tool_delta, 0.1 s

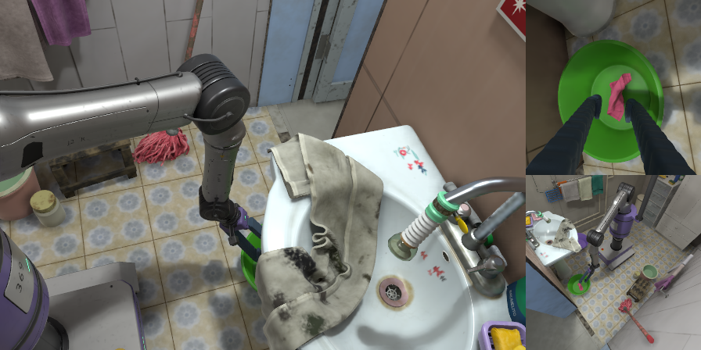R 169 1428 610, 47 88 1, -88 47 1, 52. Camera 1580, 9 83 55, 99 -10 0

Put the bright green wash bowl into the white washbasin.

R501530463495500498499
